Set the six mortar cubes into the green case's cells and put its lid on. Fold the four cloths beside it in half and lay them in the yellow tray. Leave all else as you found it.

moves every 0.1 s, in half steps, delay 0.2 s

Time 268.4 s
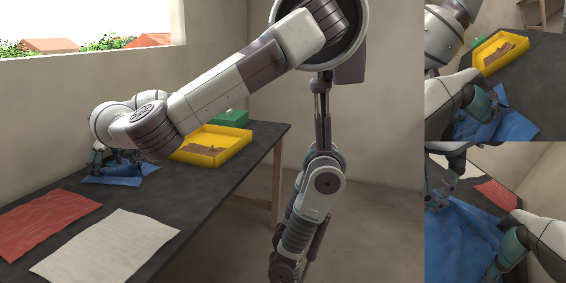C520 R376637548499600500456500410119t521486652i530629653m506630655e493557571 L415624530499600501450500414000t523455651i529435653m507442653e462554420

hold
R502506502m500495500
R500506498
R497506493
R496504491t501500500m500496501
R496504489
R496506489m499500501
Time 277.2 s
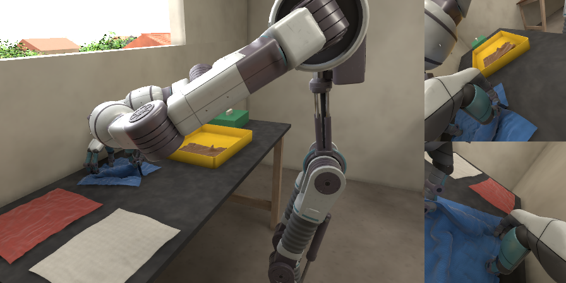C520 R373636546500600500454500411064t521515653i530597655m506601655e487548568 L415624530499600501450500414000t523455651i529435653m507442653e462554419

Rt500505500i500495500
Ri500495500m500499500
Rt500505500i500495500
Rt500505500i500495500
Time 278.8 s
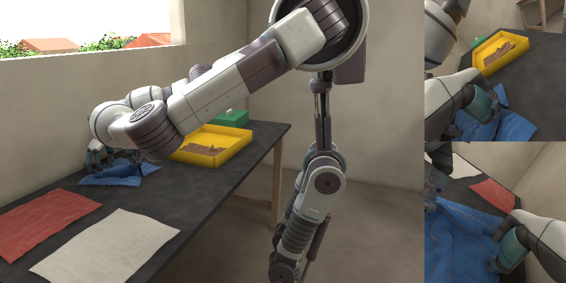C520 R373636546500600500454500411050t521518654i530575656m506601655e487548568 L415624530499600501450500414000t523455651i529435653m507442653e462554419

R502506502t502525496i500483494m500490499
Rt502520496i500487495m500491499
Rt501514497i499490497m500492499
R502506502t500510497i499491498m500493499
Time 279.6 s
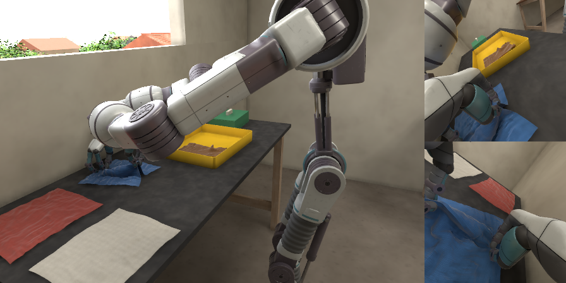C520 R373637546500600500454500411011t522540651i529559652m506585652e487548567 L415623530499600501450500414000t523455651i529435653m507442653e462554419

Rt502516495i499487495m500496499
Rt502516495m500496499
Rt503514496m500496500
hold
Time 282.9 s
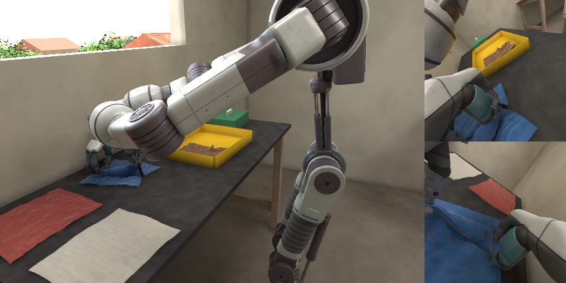C520 R372636543500600500454500411032t521532653i530584655m506584655e486545565 L415624530499600501450500414000t523455651i529435653m507442653e462554420

hold
R500504500
hold
Rt501500500
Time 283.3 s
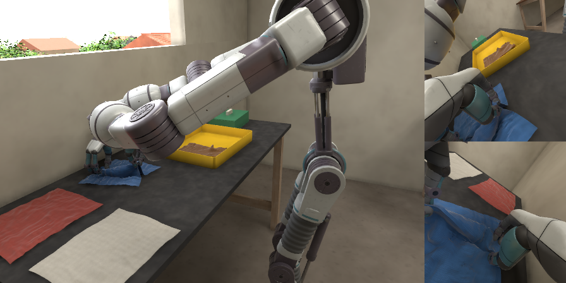C520 R372636543500600501454501411032t521532653i530584655m506584655e485544564 L415624530500600501450500414000t523455651i529435653m507442653e462554420

R502502502
Rm499501500
hold
R500502500
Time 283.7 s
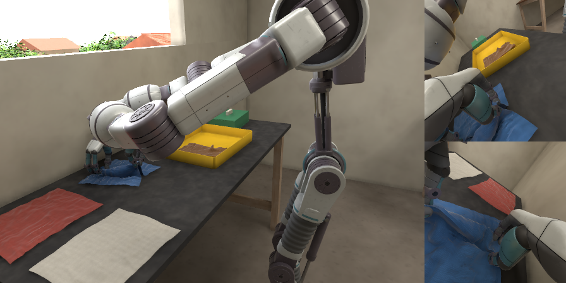C520 R372636543500600501454501411032t521532653i530584655m506584655e486545565 L415624530500600501450500414000t523455651i529435653m507442653e462554420

hold
hold
Rm501500500
R500504500500500498500t501499501
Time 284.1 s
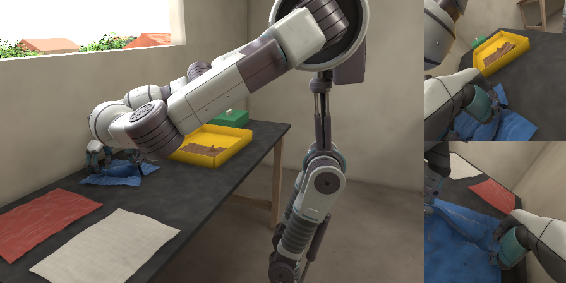C520 R372636543500600501454501411032t521532653i530584655m505584655e486545565 L415623530499600501450500414000t523455651i529435653m507442653e462554420

hold
hold
hold
R500506500
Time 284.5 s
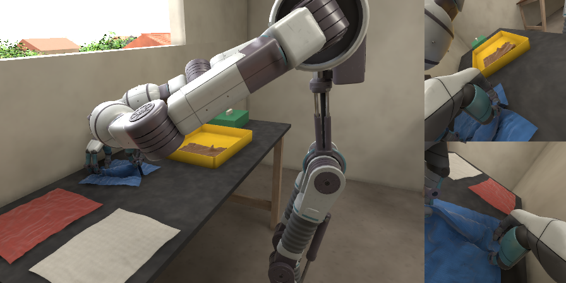C520 R372636543501600501454501411032t521532653i530584655m506584655e484542562 L415623530499600501450500414000t523455651i529435653m507442653e462554420

hold
R500506500500500500500
Rt501500500
R502504502
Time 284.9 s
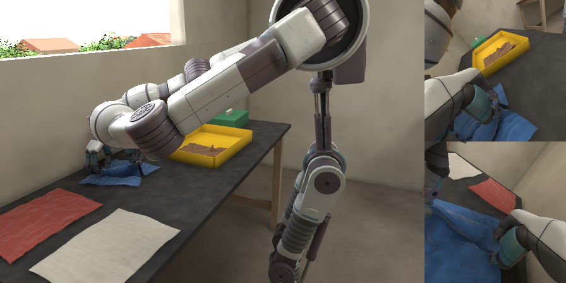C520 R372636543501600501454501411033t521531654i530584655m506584654e483541561 L415623530499600501450500414000t523455651i529435653m507442653e462554420

Rm499500500
hold
R500504500
Rt501501500i500499500
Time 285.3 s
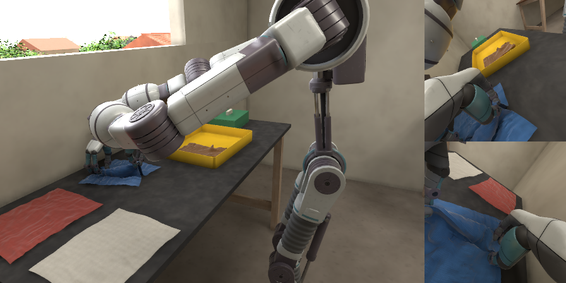C520 R372636543501600502454502411032t521532654i530584655m506584654e483542562 L415624530500600501450501414000t523455651i529435653m507442653e462554420

Rt500505500i500496500m500496500
Rt500506500i500495500m501495500
Ri500495500m501495500
Rt500501499i500494500m500495500
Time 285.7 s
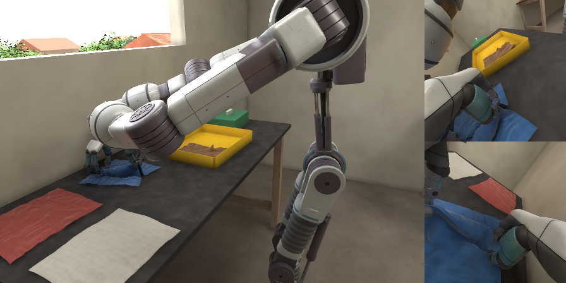C520 R372636543501600502454502411030t521532654i530582655m505583654e484542562 L415623530499600501450500414000t523455651i529435653m507442653e462554420

Ri500495500m500495500
R500504498i500494500m500495500
Ri500494500m500495500
Ri500494500m500495500
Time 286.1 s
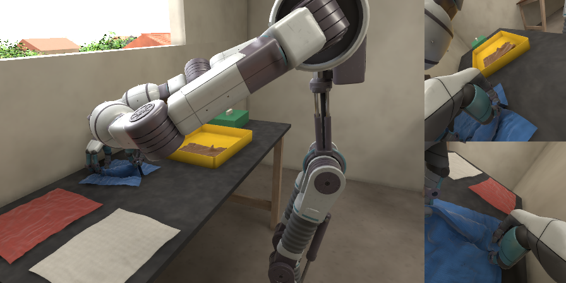C520 R372636543501600501454502411023t521533653i530576655m506576655e483542562 L415624530499600501450500414000t523455651i529435653m507442653e462554420

Ri500498499m500495500
Ri500499499m500494500
Rm500494500
Rm500497500
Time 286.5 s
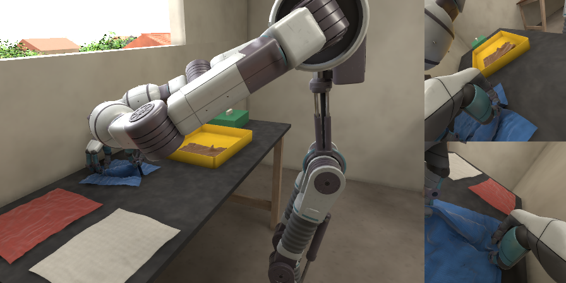C520 R372636543501600501454501411018t521534653i530573655m506570655e484543563 L415623530499600501450500414000t523455651i529435653m507442653e462554420

R501506504t501510498i500493498m500497498
Rt501519496i500487496m500495497
Rt502524493i499484494m501493496
Rm501494497
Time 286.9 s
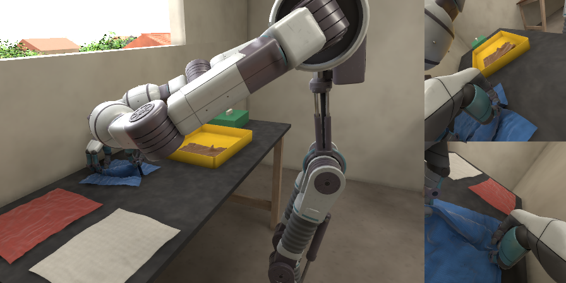C520 R372636543501600501454501411011t522537652i530569654m506567654e484543563 L415623530499600501450500414000t523455651i529435653m507442653e462554420

Rt502516495i499491497m500495499
Rm500496499
R500504498t502516495i500489496m500495499
Rt502518494i500487495m500495498
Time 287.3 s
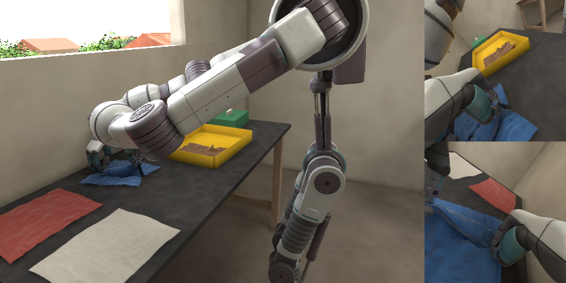C520 R372637544501600501454501411000t522545651i529565652m506562652e484543563 L415623530499600501450500414000t523455651i529435653m507442653e462554420

Rm500494498
Rt502519494
Ri500487495e503510507
Rt502520493m501495498
Ri500486495m501495498
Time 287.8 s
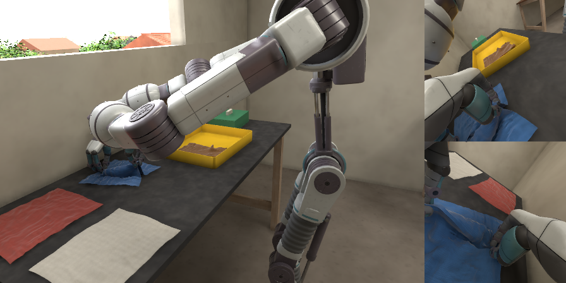C520 R372637543501600501454502411000t522544652i529564653m506560653e484542562 L415624530499600501450500414000t523455651i529435653m507442653e462554420

R500504500
R500500500t502521493
R502496500i499486494m500495498
R502488500
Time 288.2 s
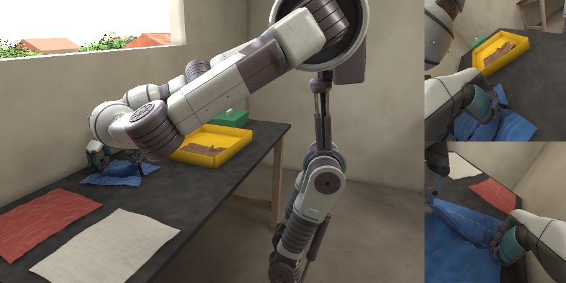C520 R372636543501600501454502411000t522544652i530563654m506559653e484543563 L415624530499600501450500414000t523455651i529435653m507442653e462554419

R502482500i498485494m501494497e515516540
R504478499t503521493e511510535
R506482499e511510529
R504484499i500484494
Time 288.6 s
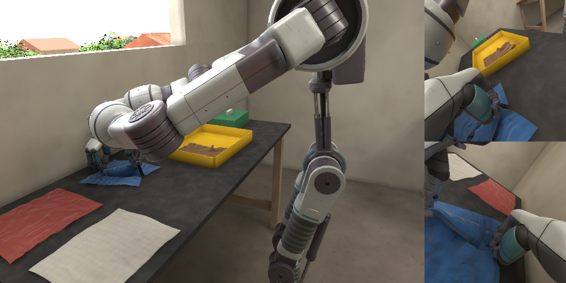C520 R372634543501600501454502411000t521546652i531563654m506557653e487547569 L415623530499600501450500414000t523455651i529435653m507442653e462554419

R502488498
R502490500i499484493
R500492500t503521492
hold
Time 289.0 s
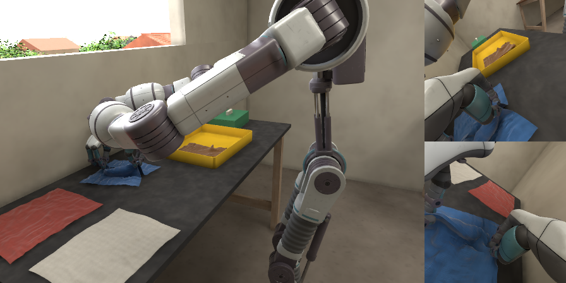C520 R373631543501600501454501411000t521547652i532561654m507557652e489549574 L415624530499600501450500414000t523455651i529435653m507442653e462554419

hold
hold
R502492502 L500494498
R503484505 L503486496
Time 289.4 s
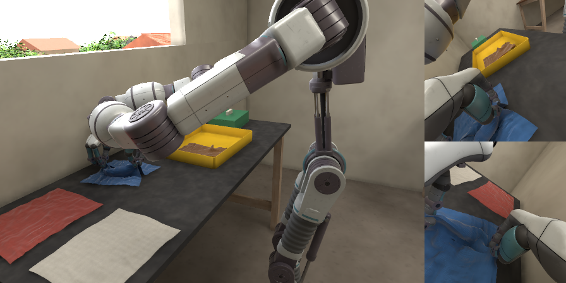C520 R373629543501600501454501411000t520548652i531562654m507557652e489549575 L415623530499600501450500414000t523455651i529435653m507442653e462554419

R505474507 L505478497
R505468507500502500500 L509472496
R506464509 L509468496498500498500
R507462507498502500500 L507468497
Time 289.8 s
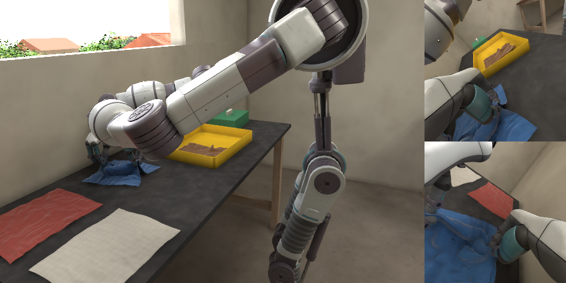C520 R373626543501600501454501411000t520548652i531562654m507557652e491550578 L415621530499600501450500414000t523455651i529435653m507442653e462553418

R506464509 L506470499e494482489
R508466510 L507470497
R508464510 L507468497
R509464508 L508468500
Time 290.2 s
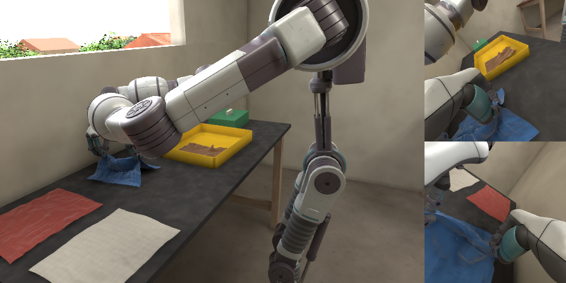C520 R375618545500600501452501412000t520548652i531562654m507557652e493551585 L417614529500600500450500414000t523455651i529435653m507442653e461550416

R511464508500502502500 L508468500
R512464511 L510470500
R512466511 L510470500
R512464511e507488528 L508468500
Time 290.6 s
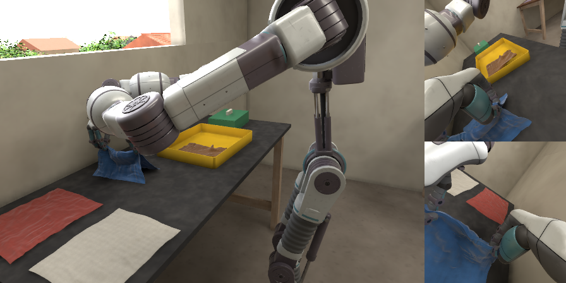C520 R377610547500600501452500412000t520548652i531562654m507557652e496551591 L419607529500600500450500414000t523455651i529435653m507442653e460548414

R513466509 L508468500
R514466511 L510470500500502500500
R515468509498502498500 L512472502
R516466511 L510470502
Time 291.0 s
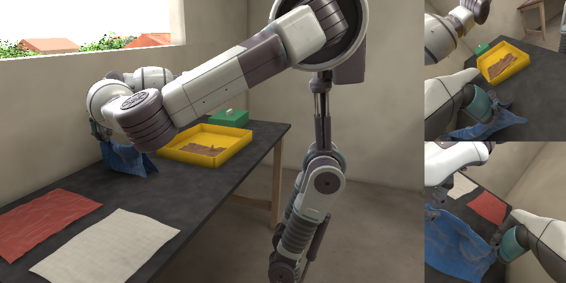C520 R379602549499600501451500413000t520548652i531562654m507557652e498549598 L421600529500600500450500413000t523455651i529435653m507442653e459545412

R514464511 L510468502
R514466511 L512470502
R515472509 L510474502500502498500e495486495
R513476507 L508478500
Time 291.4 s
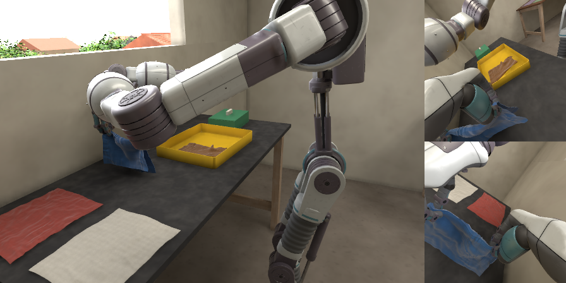C520 R382595551500600500451500413000t520548652i531562654m507557652e500548603 L423594529500600500449500414000t523455651i529435653m507442653e459543411

R509482506 L506484499
R505486505 L504488501
hold
hold
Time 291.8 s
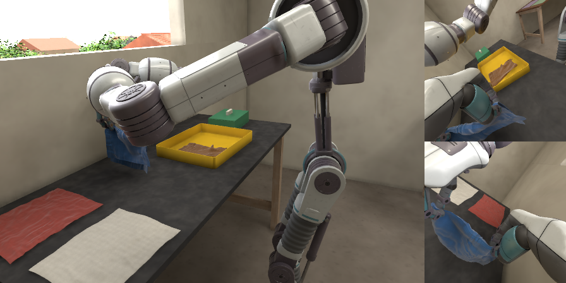C520 R385590553500600500451500413000t520548652i531562654m507557652e502548607 L425589529500600500448500414000t523455651i529435653m507442653e458541410

hold
hold
hold
R498500500 L498498500
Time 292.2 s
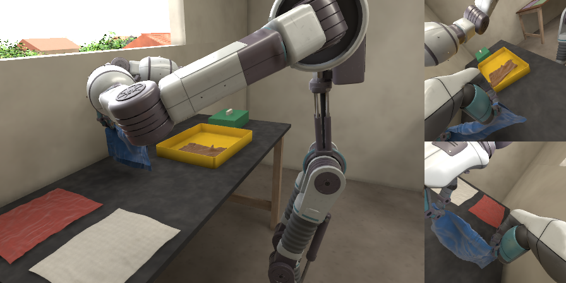C520 R386589553500600500451500413000t520548652i531562654m507557652e502548607 L425588529501600500448501414000t523455651i529435653m507442653e458541410

hold
hold
hold
hold
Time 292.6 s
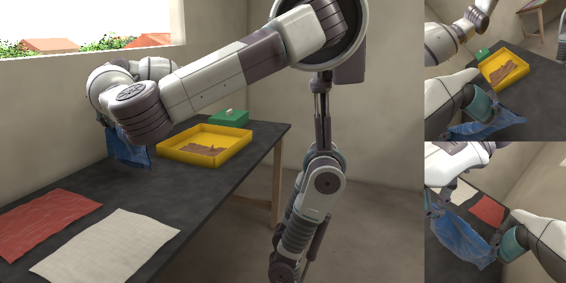C520 R385589553500600500451500413000t520548652i531562654m507557652e502547607 L425588529501600500448501414000t523455651i529435653m507442653e458541410

hold
hold
hold
hold
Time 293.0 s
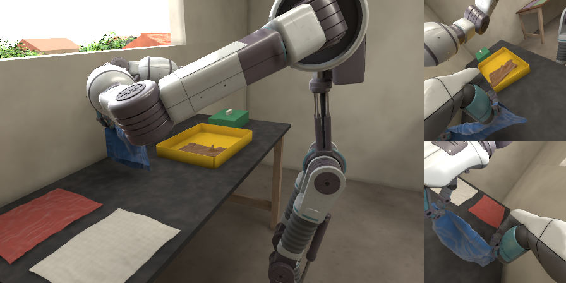C520 R385589553500600500451500413000t520548652i531562654m507557652e502547607 L425588529501600500448501414000t523455651i529435653m507442653e458541410

hold
hold
hold
hold
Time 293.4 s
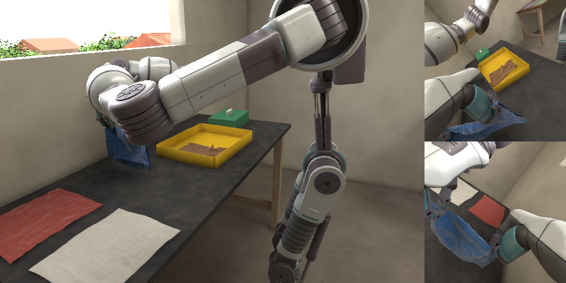C520 R385589553500600500451500413000t520548652i531562654m507557652e502547607 L425588529501600500448501414000t523455651i529435653m507442653e458541410

hold
hold
hold
R509492506 L511492506
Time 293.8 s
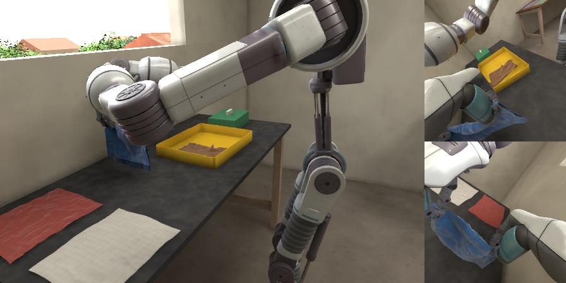C520 R385589553500600500451500413000t520548652i531562654m507557652e502547607 L425588529501600500448501414000t523455651i529435653m507442653e458541410

R520484514502502500500 L522482512
R534474523 L535472519500500502500
R546470527500502500500 L544466523
R549472530i498484493 L550468526
